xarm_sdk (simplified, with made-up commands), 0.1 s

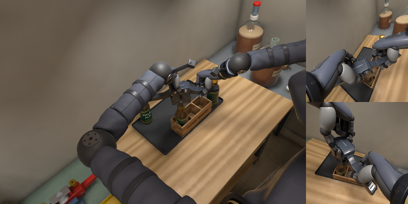R 565 -133 249, -1 36 -93, 100 9 2, 1, tips 26 30 124, 18 48 121, 6 46 59, -10 43 55, -22 42 51. L 599 -52 301, -12 -24 -96, -90 43 0, 23, tips 17 -20 124, 15 -70 125, 6 -45 63, -11 -43 56, -22 -42 51. Camera 50 289 944, 63 -25 -74, -49 -86 -13
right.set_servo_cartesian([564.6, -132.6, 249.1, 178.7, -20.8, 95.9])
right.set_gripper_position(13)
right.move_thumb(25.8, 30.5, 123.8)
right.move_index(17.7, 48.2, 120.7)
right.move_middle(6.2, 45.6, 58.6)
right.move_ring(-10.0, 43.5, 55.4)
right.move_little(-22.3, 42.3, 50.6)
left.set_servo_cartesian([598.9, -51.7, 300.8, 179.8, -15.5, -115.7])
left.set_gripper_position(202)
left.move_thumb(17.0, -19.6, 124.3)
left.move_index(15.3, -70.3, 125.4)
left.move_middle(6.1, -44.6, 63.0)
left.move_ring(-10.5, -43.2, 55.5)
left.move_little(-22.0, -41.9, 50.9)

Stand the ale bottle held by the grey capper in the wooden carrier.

right.set_servo_cartesian([564.1, -133.0, 249.1, 178.5, -21.2, 95.9])
right.set_gripper_position(23)
right.move_thumb(25.9, 28.9, 123.8)
right.move_index(17.7, 49.7, 120.7)
right.move_middle(6.3, 45.4, 59.6)
right.move_ring(-10.1, 43.5, 55.5)
right.move_little(-21.9, 42.2, 50.6)
left.set_servo_cartesian([599.8, -50.6, 300.5, 179.8, -15.5, -115.3])
left.set_gripper_position(224)
left.move_thumb(17.6, -17.6, 124.3)
left.move_index(15.8, -72.9, 125.4)
left.move_middle(6.1, -44.1, 63.4)
left.move_ring(-10.8, -43.5, 55.3)
left.move_little(-21.4, -41.3, 51.3)
